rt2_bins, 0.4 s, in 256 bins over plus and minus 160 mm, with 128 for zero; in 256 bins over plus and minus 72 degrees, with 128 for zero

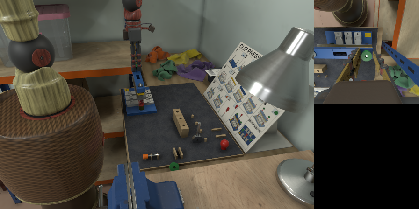R 361 277 121, 0 0 -100, -9 100 0, 38. Camera 309 -720 551, 13 83 -55, 99 -15 0

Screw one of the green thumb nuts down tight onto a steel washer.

0 128 128 128 128 128 147 216
